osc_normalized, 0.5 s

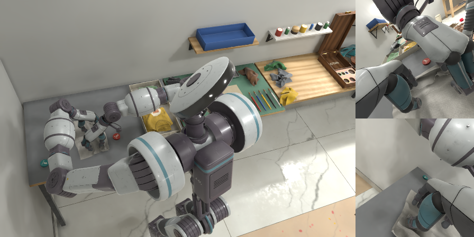R 565 216 32, 0 2 -100, 12 99 2, 36, tips 21 30 153, 29 86 155, 6 87 155. L 688 188 34, -1 -4 -100, 16 99 -4, 35, tips 21 -30 153, 30 -86 155, 6 -86 155. Base. Camera -381 511 1531, 45 -42 -78, -58 -81 10

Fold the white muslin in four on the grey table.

[0.097, -0.098, 0.066, 0.153, -0.025, -0.037, 0.71, 0.005, 0.082, -0.018, 0.000, -0.054, -0.012, 0.000, -0.039, -0.009, 0.104, -0.005, 0.132, 0.000, 0.000, 0.000, 0.51, -0.002, -0.010, -0.005, 0.000, 0.014, -0.003, 0.000, 0.013, 0.000, 0.000, 0.000, 0.000]
